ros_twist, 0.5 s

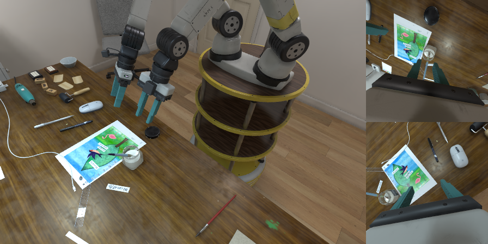R 686 -264 886, 42 -7 -91, -41 -90 -12, 84. L 708 -41 946, 40 -11 -91, -16 97 -18, 36. Camera 1031 413 1448, -55 -47 -69, -68 73 5

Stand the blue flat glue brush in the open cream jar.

finished: true
